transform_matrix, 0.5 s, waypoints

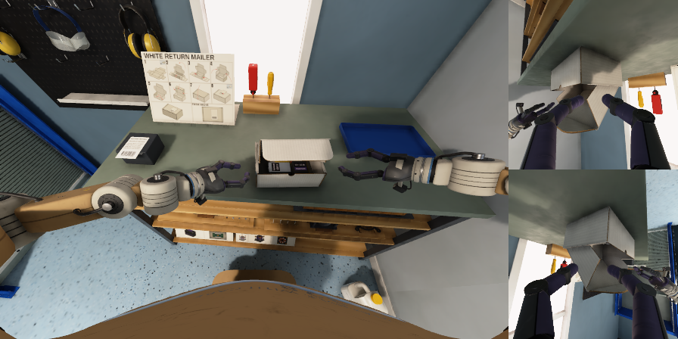R 427 -283 143, 56 67 -49, -78 62 -6, 44, tips 0 -32 146, 0 29 147. L 415 39 118, 61 -66 -44, 74 67 0, 27, tips 0 22 146, 0 -22 146. Base. Head 0 52. Camera 94 -2 532, 62 0 -79, 0 -100 0
right matrix: -0.264 -0.784 0.562 0.427 -0.415 0.618 0.668 -0.283 -0.871 -0.057 -0.488 0.143; gripper: 0.044; thumb: 0.000 -0.032 0.146; index: 0.000 0.029 0.147
left matrix: -0.298 0.738 0.606 0.415 0.327 0.675 -0.661 0.039 -0.897 0.001 -0.443 0.118; gripper: 0.027; thumb: 0.000 0.022 0.146; index: 0.000 -0.022 0.146
base: 0.000 0.000 0.000
head: 0.000 0.901

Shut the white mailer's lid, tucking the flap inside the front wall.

right matrix: -0.151 -0.886 0.439 0.449 -0.692 0.412 0.592 -0.257 -0.706 -0.215 -0.675 0.218; gripper: 0.064; thumb: 0.000 -0.041 0.146; index: 0.000 0.040 0.147
left matrix: -0.298 0.738 0.605 0.416 0.327 0.675 -0.662 0.040 -0.897 0.001 -0.443 0.118; index: 0.000 -0.021 0.146
